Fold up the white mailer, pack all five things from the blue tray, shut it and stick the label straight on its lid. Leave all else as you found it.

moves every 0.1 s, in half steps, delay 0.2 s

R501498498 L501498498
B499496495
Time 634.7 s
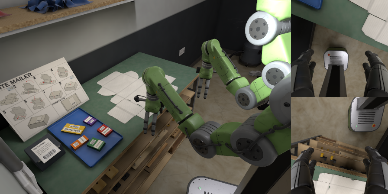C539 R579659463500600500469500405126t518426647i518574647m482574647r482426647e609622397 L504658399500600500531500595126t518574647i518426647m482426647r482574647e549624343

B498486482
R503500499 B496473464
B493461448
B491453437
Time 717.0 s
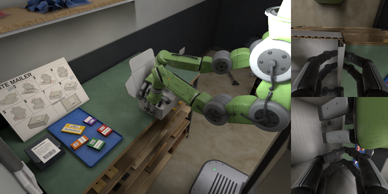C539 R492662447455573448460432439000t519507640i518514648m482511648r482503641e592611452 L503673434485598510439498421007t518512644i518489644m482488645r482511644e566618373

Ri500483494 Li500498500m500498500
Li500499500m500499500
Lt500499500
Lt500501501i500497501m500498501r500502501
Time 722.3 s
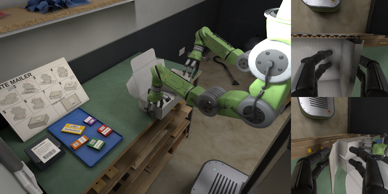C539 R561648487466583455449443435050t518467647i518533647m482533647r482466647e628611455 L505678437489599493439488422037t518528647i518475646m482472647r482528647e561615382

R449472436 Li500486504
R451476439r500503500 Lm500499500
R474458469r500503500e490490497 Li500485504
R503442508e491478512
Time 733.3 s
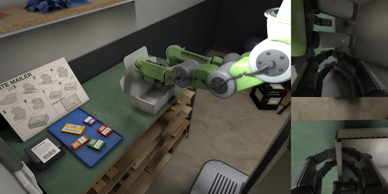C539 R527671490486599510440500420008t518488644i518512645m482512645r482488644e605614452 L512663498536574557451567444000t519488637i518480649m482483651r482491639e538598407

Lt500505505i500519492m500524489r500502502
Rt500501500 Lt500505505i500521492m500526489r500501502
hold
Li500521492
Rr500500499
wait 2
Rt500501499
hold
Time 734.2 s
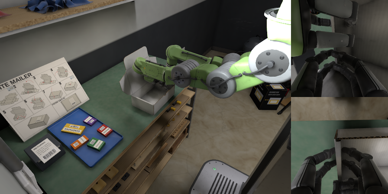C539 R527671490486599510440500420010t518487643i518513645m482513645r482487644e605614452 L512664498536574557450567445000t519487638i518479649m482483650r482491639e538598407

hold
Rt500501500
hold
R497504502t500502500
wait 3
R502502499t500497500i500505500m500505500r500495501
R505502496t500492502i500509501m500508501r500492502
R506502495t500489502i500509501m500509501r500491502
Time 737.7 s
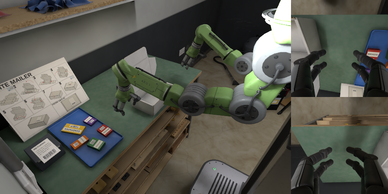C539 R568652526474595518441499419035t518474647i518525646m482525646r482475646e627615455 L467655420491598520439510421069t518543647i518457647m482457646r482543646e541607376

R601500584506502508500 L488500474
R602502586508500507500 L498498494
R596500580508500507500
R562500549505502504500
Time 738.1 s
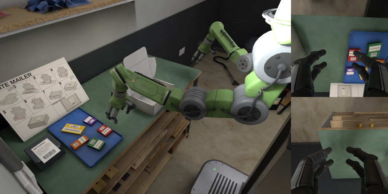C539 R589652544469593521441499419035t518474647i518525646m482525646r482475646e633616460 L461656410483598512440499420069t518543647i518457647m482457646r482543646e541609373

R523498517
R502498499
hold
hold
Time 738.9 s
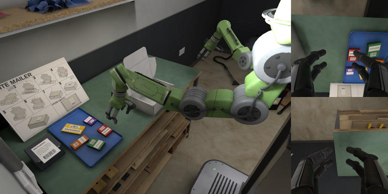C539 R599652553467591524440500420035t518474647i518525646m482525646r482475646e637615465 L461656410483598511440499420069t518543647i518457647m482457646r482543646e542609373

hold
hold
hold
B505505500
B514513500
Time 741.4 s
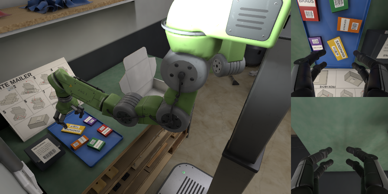C539 R539652546467591524441500420035t518474647i518525646m482525646r482475646e577616459 L401656403483598511440499420069t518543647i518457647m482457646r482543646e482609366

hold
L486506511496478488500t500501500i500499500m500499500r500501500
L468516524492454479500t500507500i500493500m500493500r500507500
L459518531489442473500t500508500i500492500m500492500r500508500
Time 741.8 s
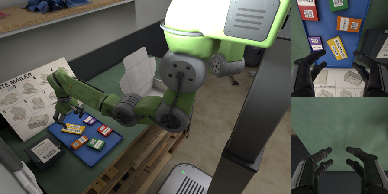C539 R539652546467591524441500420035t518474647i518525646m482525646r482475646e577616458 L401656403482598512440499420069t518543647i518457647m482457646r482543646e482609366

L463520528491446474500
L478508517494466485500
L495498504496486495500
hold
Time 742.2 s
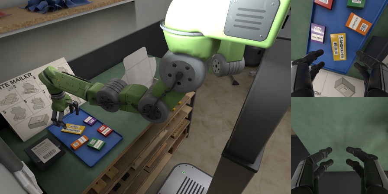C539 R539652546467591524441500420035t518474647i518525646m482525646r482475646e577616458 L394660409498600501471501404083t518550647i518451647m482450646r482549646e466596375

L505496496
Re498488501 L505506496t500497500i500502500m500502500r500498500e500492500
L511538494t500494500i500505500m500506500r500494500e506508498
L517570492500498500500t500498500i500502500m500502500r500498500
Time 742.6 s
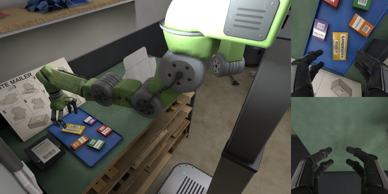C539 R539652546467591524441500420035t518474647i518525646m482525646r482475646e577616458 L394660409500600500478500403085t518551647i518450647m482450646r482550646e464593377

L517578492t500497500i500505500m500505500r500494500
L508556497t500501500i500502500r500497500
L505534496t500498500i500504500m500504500r500496500
L503518498t500497500i500503500
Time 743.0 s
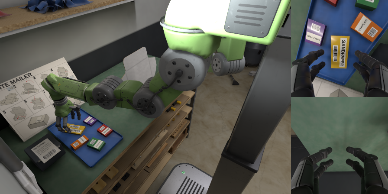C539 R539652546467591524441500420035t518474647i518525646m482525646r482475646e577614458 L396672408501600500478500402078t518547647i518453647m482453646r482547646e465597376

L502510499t500496500
L502508499i500505500m500506500r500494500
L502504499i500501500m500501500r500499500
hold
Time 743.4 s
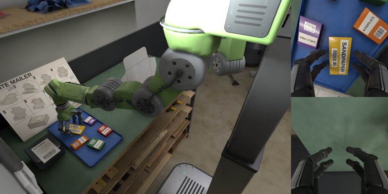C539 R539652546467591524441500420035t518474647i518525646m482525646r482475646e577614458 L396677408500600500478500402071t518544647i518457647m482457646r482543646e465599376

Lr500502500
Lt500495500i500505500m500505500r500495500
Li500505500m500505500r500495500
Lt500495500i500505500m500505500r500495500
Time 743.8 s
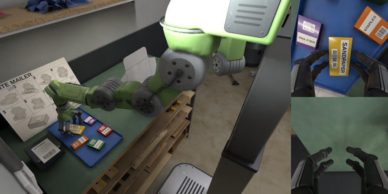C539 R539652546467591524441500420035t518474647i518525646m482525646r482475646e577614458 L396678408500600500478500402068t518542647i518458647m482458646r482542646e465599376

Lt500495500i500505500m500505500r500495500
Lt500495500i500505500m500505500r500495500
Lt500495500i500505500m500505500r500495500
Lt500499500i500501500m500501500r500499500
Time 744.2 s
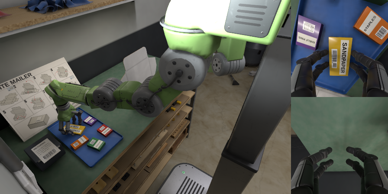C539 R539652546467591524441500420035t518474647i518525646m482525646r482475646e577614458 L396678408500600500478500402055t518536647i518464647m482464646r482535646e465599376

Lt500494499i500508499m500508499r500492499
Lt500489497i500516496m500516496r500484496
Lt500484496i500522494m500522495r500479495
L502476499
L502434499t500486497
L502422499i500520495
L503452498
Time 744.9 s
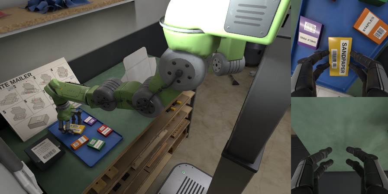C539 R539652546467591524441500420035t518474647i518525646m482525646r482475646e577614458 L396675408500600500478500402050t518533646i518467646m482467646r482533646e465598376

hold
hold
hold
L500498497
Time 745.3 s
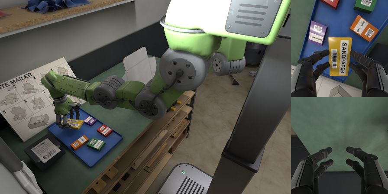C539 R539652546467591524441500420035t518474647i518525646m482525646r482475646e577614458 L396667408500600500478500402050t518533646i518467646m482467646r482533646e466596376

hold
L502496496
hold
hold
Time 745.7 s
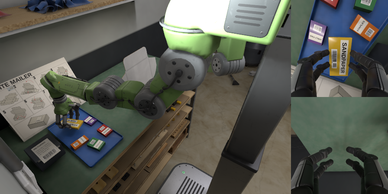C539 R539652546467591524441500420035t518474647i518525646m482525646r482475646e577614458 L396667408500600500478500402050t518533646i518467646m482467646r482533646e466596376

hold
L516464501508502514500e544536485
L532432503515504529500e584558469
L572434509511508524500
L606462518503514508500
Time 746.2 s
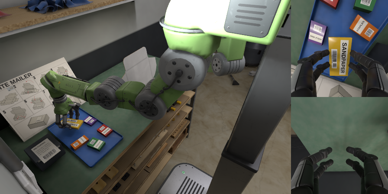C539 R539652546467591524441500420035t518474647i518525646m482525646r482475646e577614458 L397664409497600502478501402050t518533646i518467646m482467646r482533646e469598374

L624488524496518495500
L626494527495518494500
L627496529494518492500
L629496528496518491500
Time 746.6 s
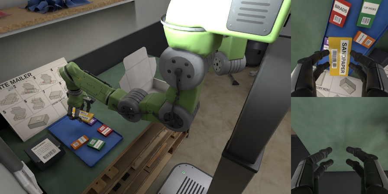C539 R540652546467591524441500420035t518474647i518525646m482525646r482475646e577614458 L415655412487599507470502405050t518533646i518467646m482467646r482533646e489607369

L629494525496518491500
L632494525496518491500
L632494525494518489500
L631494527494518489500
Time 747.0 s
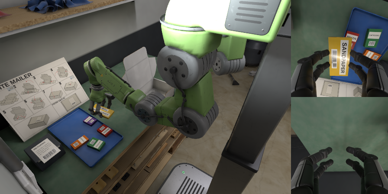C539 R539652546467591524441500420035t518474647i518525646m482525646r482475646e577614458 L441654418492600505458501409050t518533646i518467646m482467646r482533646e504608365

L624494534496518491500e536496491
L617496545497516492500e526500501
L606496560499510496500
L596496578500506497500
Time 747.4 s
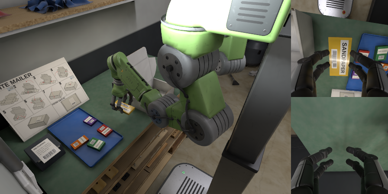C539 R539652546467591524441500420035t518474647i518525646m482525646r482475646e577614458 L468653424497600502447500415050t518533646i518467646m482467646r482533646e514607362

L586496593502504499500
L578498604503502500500
L575498609
L573496610504500502500
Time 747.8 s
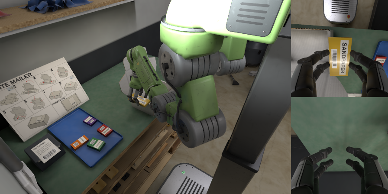C539 R539652546467591524441500420035t518474647i518525646m482525646r482475646e577614458 L487653439498600501443499418050t518533646i518467646m482467646r482533646e517606368

L573496610505500504500
L572498609505500504500
L560518593
L543544570503500498500
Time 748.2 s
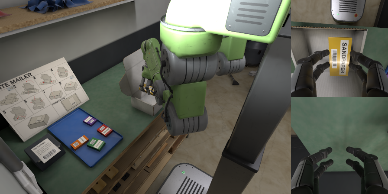C539 R539652546467591524440500420035t518474647i518525646m482525646r482475646e577614458 L502653461496600502443499418050t518533646i518467646m482467646r482533646e518602385

L521582542500502493500
L504608519498502491500
L495602504498500494500
L497570500t500488497i500517496m500517496r500483496
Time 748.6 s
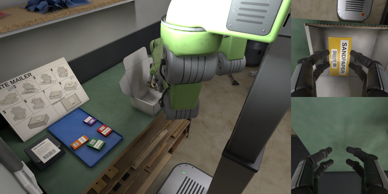C539 R539652546467591524440500420035t518474647i518525646m482525646r482475646e577614458 L511661477497600501442499418050t518533646i518467646m482467646r482533646e520600399

L500536497t500495499i500507499m500507499r500493499
Lt500501500i500499500m500499500r500501500
Lt500501500i500499500r500501500
L500498497502500499500t500502500i500499500m500499500r500501500
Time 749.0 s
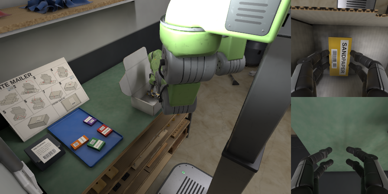C539 R539652546467591524441500420035t518474647i518525646m482525646r482475646e577614458 L511678478500600499442499418050t518533646i518467646m482467646r482533646e519604402

Lt500502500i500498500m500498500r500502500
Lt500504500i500496500m500496500r500504500
Li500496500m500496500r500505500
Lr500503500
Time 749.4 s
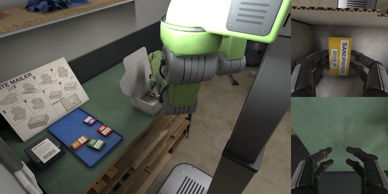C539 R539652546467591524441500420035t518474647i518525646m482525646r482475646e577614458 L511678478500600500442500418055t518536647i518465646m482464646r482535646e519605401

hold
L500494497
L503458498502500503500
L505410494505500506500t500502500i500498500m500498500r500502500
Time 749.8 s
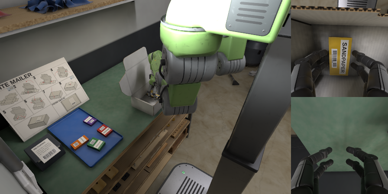C539 R539652546467591524441500420035t518474647i518525646m482525646r482475646e577614458 L511678478500600500442500418062t518539647i518461646m482461646r482539646e519605401

L504382489506500508500t500507500i500493500m500493500r500507500
L499386478505500506500t500512500i500487500m500488500r500513500
L479418453t500516500i500484500m500484500r500516500
L454458422497500500500e487506442
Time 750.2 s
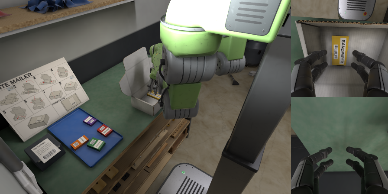C539 R539652546467591524441500420035t518474647i518525646m482525646r482475646e577614458 L511663477496600503442501418067t518542647i518459646m482459646r482541646e520602398

L437488400i500493500r500507500e483520428
L431498392495500496500e484522422
L431500389495500496500
L431500389495500496500
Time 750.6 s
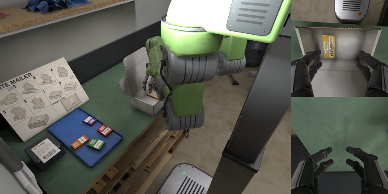C539 R539652546467591524441500420035t518474647i518525646m482525646r482475646e577614458 L504652464496600504442501418097t518557647i518444647m482444647r482556647e518602385

L432500391496502498500
L429502393496506498500
L428504401496520498500
L425506414496534498500
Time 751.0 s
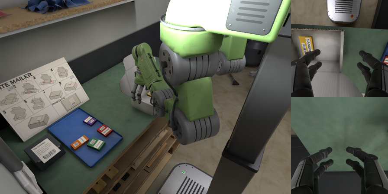C539 R539652546467591524441500420035t518474647i518525646m482525646r482475646e577614458 L489652442498600503442501419099t518557647i518443647m482443646r482557647e517605369

L426510428494548499500
L430512440496558501500
L431512452498568501500
L429512456500576503500
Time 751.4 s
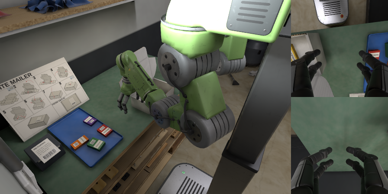C539 R539652546467591524441500420035t518474647i518525646m482525646r482475646e577614458 L475654424500600501426501433099t518557647i518443647m482443646r482557647e516607361

L427512457500578503500
Re500498500 L427512457498580501500e469530509
L427512457498580501500
L426512458501582502500
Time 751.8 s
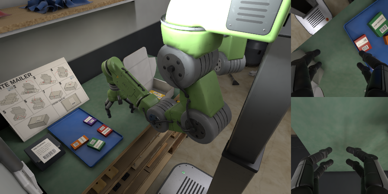C539 R539652546467591524441500420035t518474647i518525646m482525646r482475646e577614458 L460656415500600500402500479099t518557647i518443647m482443646r482557647e512612361

L426510458501582502500
L429510459500578503500
L453508471500554503500
L479502486
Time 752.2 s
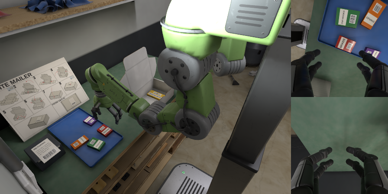C539 R539652546467591524441500420035t518474647i518525646m482525646r482475646e577614458 L445659407501600500407501536099t518557647i518443647m482443646r482557647e504617363

hold
hold
L503498498500500500500
L502500499
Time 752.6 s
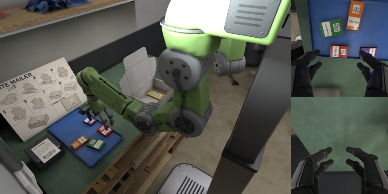C539 R539652546467591524441500420035t518474647i518525646m482525646r482475646e577614458 L438660403500600500418500558099t518557647i518443647m482443646r482557647e501618363

L500502500500492500500t500498500m500501500r500499500
L502502499500468500500t500493501i500506501m500507501r500493501
L500504497500448500500t500497500i500501500m500502500r500499500
L502504496500440500500t500498500i500503500m500504500r500497500
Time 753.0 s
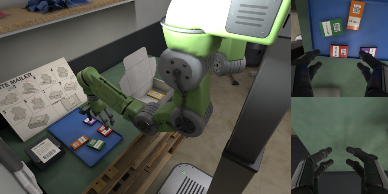C539 R539652546467591524441500420035t518474647i518525646m482525646r482475646e577614458 L438660403500600500417500556098t518557647i518443647m482443646r482557647e501618363

L503506498500438500500t500494500i500511500m500511500r500490500
L502504499500438500500t500502500i500500499m500499500r500500499
L500506497500438500500t500502500i500498500r500502500
L500506497500438500500
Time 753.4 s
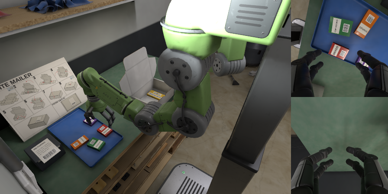C539 R539652546467591524441500420035t518474647i518525646m482525646r482475646e577614458 L438661403500600500402500519088t518552647i518448647m482449647r482552647e502617363

L500506497500438500500
L502504499501438502500r500501500
L503504498501440502500
L503506498500440500500
